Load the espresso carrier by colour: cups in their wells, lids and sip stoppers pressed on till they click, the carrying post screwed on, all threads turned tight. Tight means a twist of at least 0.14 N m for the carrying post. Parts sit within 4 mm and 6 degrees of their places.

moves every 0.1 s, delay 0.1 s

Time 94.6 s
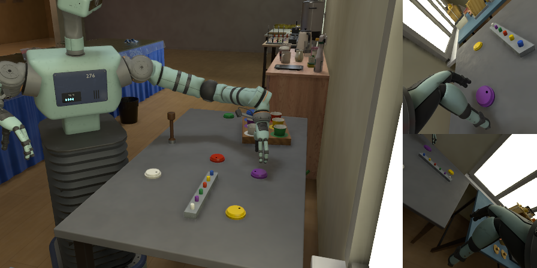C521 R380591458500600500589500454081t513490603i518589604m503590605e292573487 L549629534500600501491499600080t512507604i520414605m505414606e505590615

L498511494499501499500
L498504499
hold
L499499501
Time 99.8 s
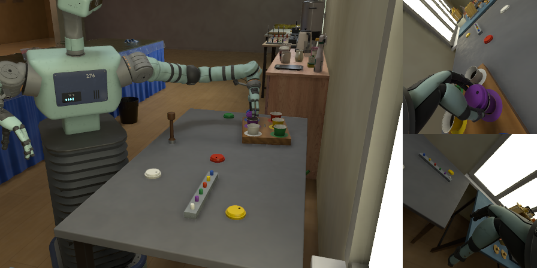C521 R380591458500600500589500454081t513490603i518589604m503590605e292574487 L556620637500600500487500599052t512491604i520427605m505428605e484582666

L500503500500499500500t503474495i499513499m500512498
L501507500t503469493i499516499m500514498
L501507501t504468493m500515498
L500506501i498517498
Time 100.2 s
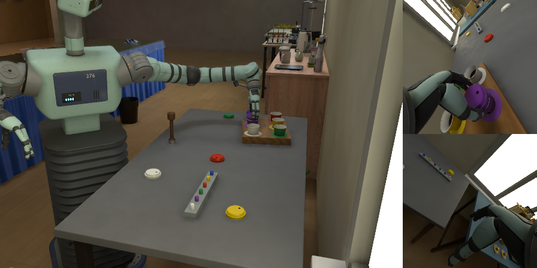C521 R380591458500600500589500454081t513490603i518589604m503590605e292574487 L556622637500600500487500599051t512491604i520427605m505428605e484583665

L499505501
L499504501
L499504500
L499505500
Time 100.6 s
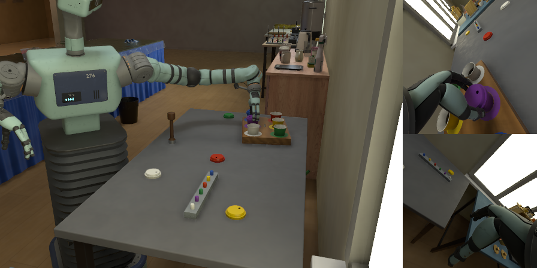C521 R379591458500600500589500454081t513490603i518589604m503590605e292574487 L556625637500600500487500599051t513491605i520427605m505428605e484585665

L499507501
L500509501
L500509501
hold
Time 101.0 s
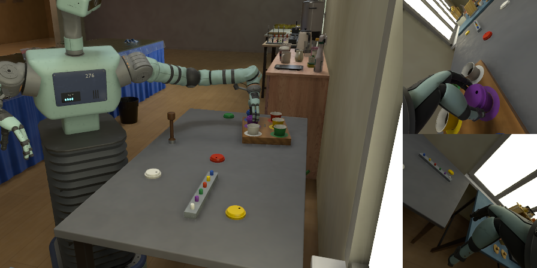C521 R379591458500600500589500454081t513490603i518589604m503590605e293574487 L556626637501600500487501599050t512491605i520428605m505429605e484586664

hold
L500504502t502475495i499512499m500511498
L500501502t501491500i500504500m500504500
L500500501t500501500i500499500m500499500
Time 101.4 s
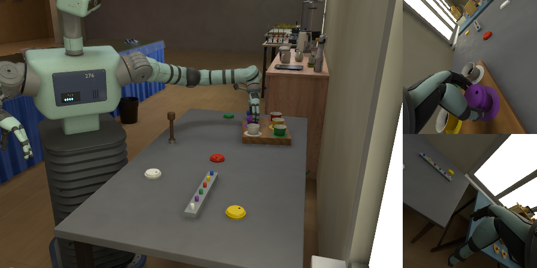C521 R379591458500600500589500454081t513490603i518589604m503590605e293574487 L556626637501600500487500599051t512492605i520428605m505429605e484585664

L499500501t500501500i500499500m500499500
L499499501500499500500t500501500i500498500m500498500
L499497501t500502500i500498500m500498500
L499491501t500506500i500495500m500494500
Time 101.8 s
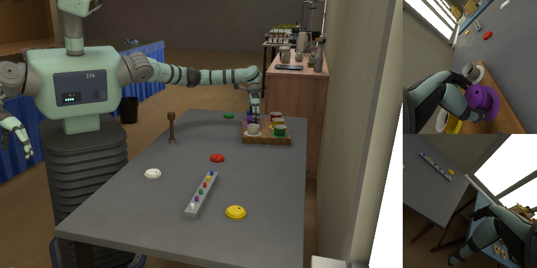C521 R380591458500600500589500454081t513490603i518589604m503590605e292574487 L556626637500600500486500599055t512494604i520426605m505427605e484585665

L499484500t500511499i500490500m500490500
L498480499500501500500t500512500i500492501m500488500
L496479498500502500500i500495500m500493500
L490486491500506500500t501503500i500499500
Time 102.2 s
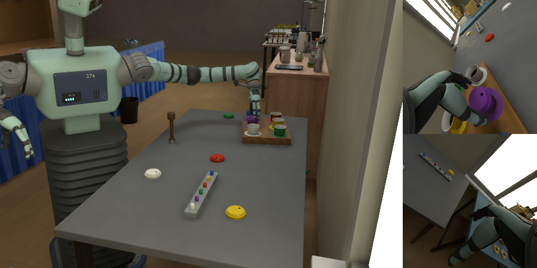C521 R380591458500600500589500454081t513490603i518589604m503590605e292574487 L556619637500600500487500599079t512506604i520415605m505415605e484581666

L482494483500510500500
L474497474500516500500
L468498467500521500500
L464499463499523501500
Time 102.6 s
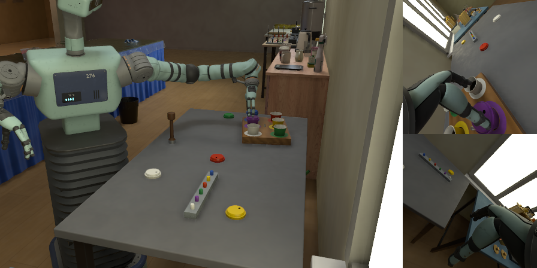C521 R380591458500600500589500454081t513490603i518589604m503590605e292574487 L549617630501600501502499600079t513507604i520418607m505414605e482581668

L462499462499523501500
L462498461499523500500
L462498461499524500500
L462499461500524501500
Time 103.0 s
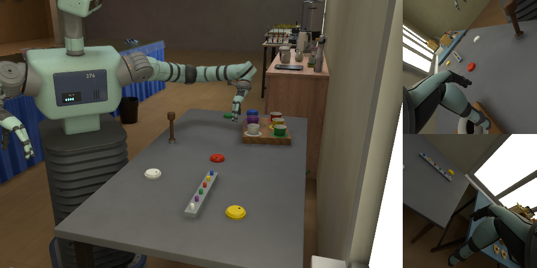C521 R380591458500600500589500454081t513490603i518589604m503590605e292574487 L534617613501600500536499593078t513507604i520418607m505414605e482582668

L463499461500524501500
L463498461499524501500
L463498462499524501500
L462498462499524501500
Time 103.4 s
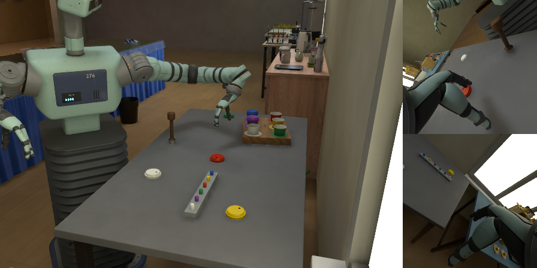C521 R380591458500600500589500454081t513490603i518589604m503590605e292574487 L516617594501600501570499571078t513507604i520418607m505414605e488581662

L463498461499523500500
L463498461499523500500e523497468
L462498461499524501500e524497463
L463498461499524501500e524496458
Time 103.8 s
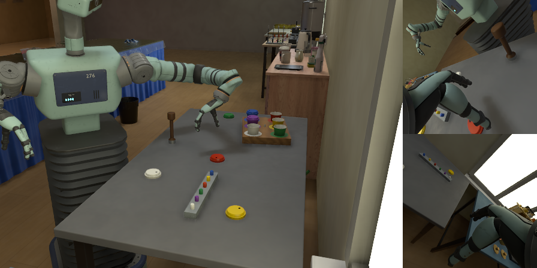C521 R379591458500600500589500454081t513490603i518589604m503590605e292573487 L501617579501600501589499546078t513507604i520418607m505414605e495579653

L463498461499523500500e522500455
L463497462499523500500e519507449
L463498462499523501500
L463498461499524501500
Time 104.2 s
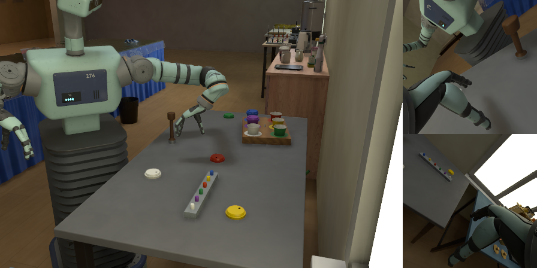C521 R380591458500600500589500454081t513490603i518589604m503590605e292573487 L485617562500600501599499512078t513507604i520418607m505414605e505579633

L463498461499524500500
L464502461499523500500
L465509463499522500500
L468520467499520500500
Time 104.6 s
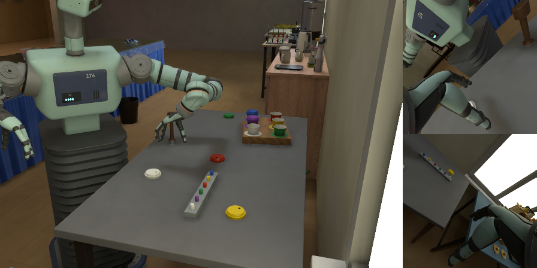C521 R379591458500600500589500454081t513490603i518589604m503590605e292573487 L468619542500600501596500472078t513507604i520418607m505414605e506588598

L472528471499518500500e479527453
L478529478499514500500
L485526485499509500500
L492519492499505500500
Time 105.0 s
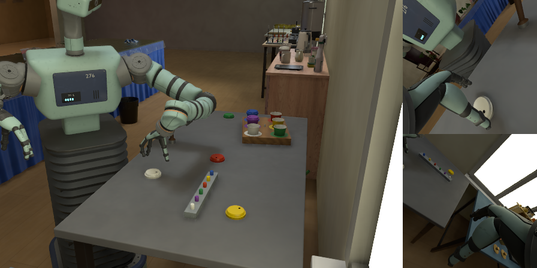C521 R379591458500600500589500454081t513490603i518589604m503590605e292573487 L457629531500600501587500450078t513507604i520418607m505414605e499596584

L496511498
L499504501
L500500501
hold
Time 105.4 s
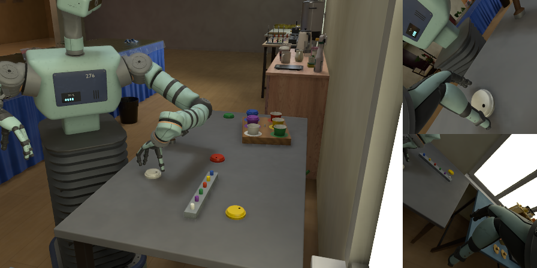C521 R379591458500600500589500454081t513490603i518589604m503590605e292573487 L455635529500600501584500446078t513507604i520418607m505414605e496600581

hold
hold
hold
L501499501
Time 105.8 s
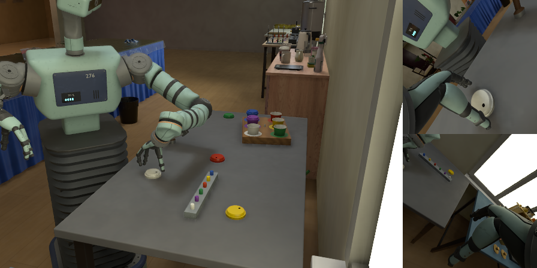C521 R379591458500600500589500454081t513490603i518589604m503590605e292573487 L455635529500600500585500447078t513507604i520418607m505414605e496600582

hold
hold
hold
L500507500t500494500i500500499m501506500
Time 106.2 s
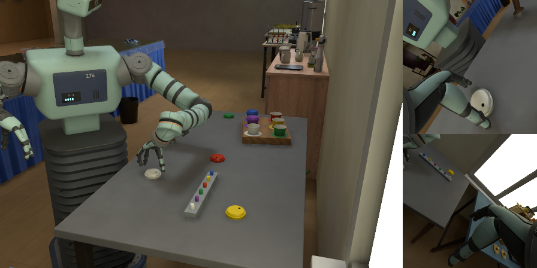C521 R379591458500600500589500454081t513490603i518589604m503590605e292573487 L455636529500600500585500447078t513507604i520418607m505414605e496600582

L500515499t500488500i500505499m501511500
L500514500t500488500i500505499m500512500
L500509501t500490500i500504498m500512500
L500504501t500489500i500506499m500511500
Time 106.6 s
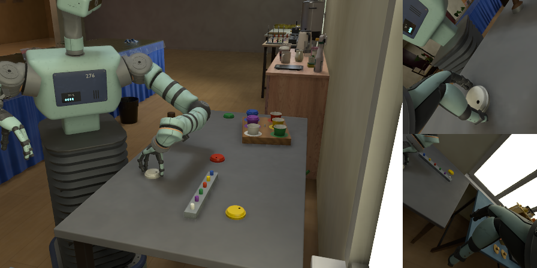C521 R379591458500600500589500454081t513490603i518589604m503590605e292573487 L455641528500600500585500447060t513497605i520424607m506424605e495603582

Lt499500500i500509500m500499500
Lt500498500i500499500m500501500
Lt500490499i500501500m500504499
Lt501482499i500503500m500507499
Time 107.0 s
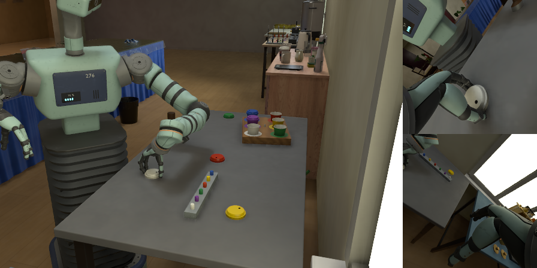C521 R379591458500600500589500454081t513490603i518589604m503590605e292573487 L455642528500600500585500447055t513495605i520428606m506428605e494603582

Lt501482498i499506500m500509499
Lt501482498i499508500m500510499
Lt501483498m500511499
L500499501
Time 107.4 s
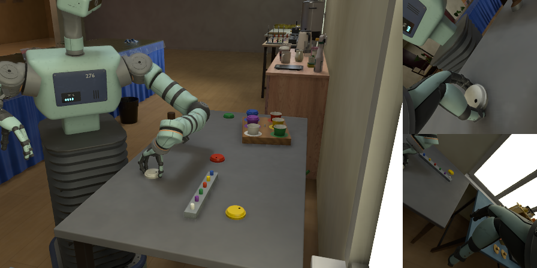C521 R379591458500600500589500454081t513490603i518589604m503590605e292573487 L455642528500600500585500447052t513492604i520427606m506428605e494603582

L501493501
L501483501
L502471503500498500500e509486499
L506462507500494500500
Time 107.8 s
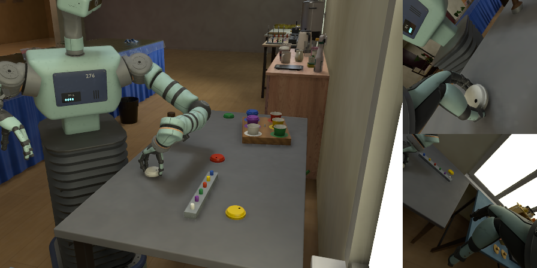C521 R379591458500600500589500454081t513490603i518589604m503590605e292573487 L456638528500600500585500447052t513492604i520427606m506428605e495601582

L513459513500486500500
L521462519500479500500
L527473525500473501500
L531484528500470501500e511490555
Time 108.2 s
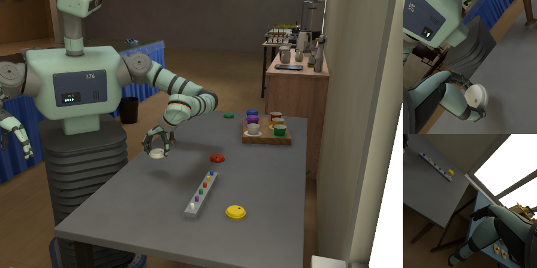C521 R379591458500600500589500454081t513490603i518589604m503590605e292573487 L461622533501600500594499465052t513492604i520427606m506428605e503591590

L532492529500469500500e506492558
L532497529501468500500e501491559
L531500529501468500500
L531499529500469500500
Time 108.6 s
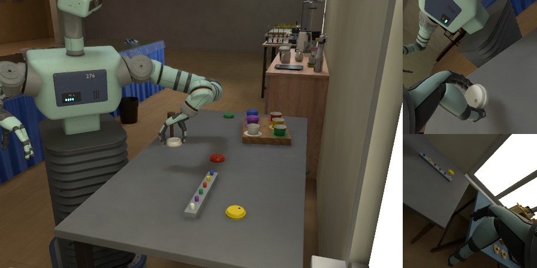C521 R379591458500600500589500454081t513490603i518589604m503590605e292573487 L475618546500600500599500512052t513492604i520427606m506428605e507587616

L531499529500469500500
L531499529501468500500e484493548
L531500529501468500500
L531500529501469500500
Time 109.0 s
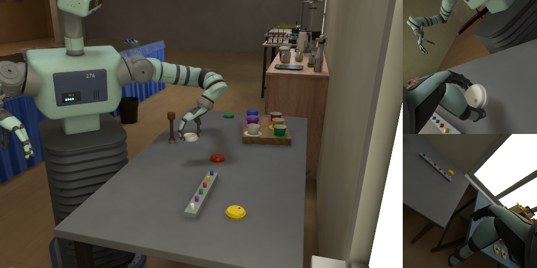C521 R379591458500600500589500454081t513490603i518589604m503590605e292573487 L491618559500600499578501562052t513492604i520427606m506428605e499582646

L531499529501469500500
L531499529500468499500
L531500529500468499500
L531500529501468500500e478508523
